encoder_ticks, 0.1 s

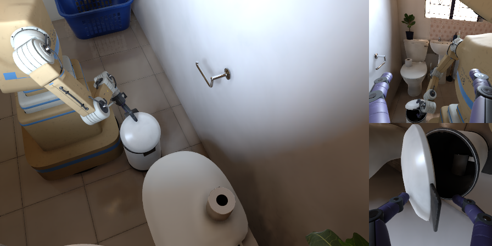R joints 35 20 -80 90 -12 -102 -18, 335 -236 360, 34 -53 -78, -12 80 -59, 73, tips 0 -44 146, 0 45 147. L joints 60 65 -20 136 -32 38 -166, 297 115 925, -9 -99 -7, -99 8 12, 126, tips 0 75 146, 0 -74 147. Torso joints 189. Camera 235 -1079 1537, 23 50 -83, 92 -39 2
2446,2273,1136,3071,1913,888,1844,73,0,-44,146,0,45,147,2727,2790,1819,3590,1686,2481,162,126,0,75,146,0,-74,147,189

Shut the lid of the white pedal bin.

2452,2235,1110,3002,1916,913,1860,74,0,-46,146,0,45,147,2726,2789,1819,3590,1686,2481,161,126,0,75,146,0,-74,147,189
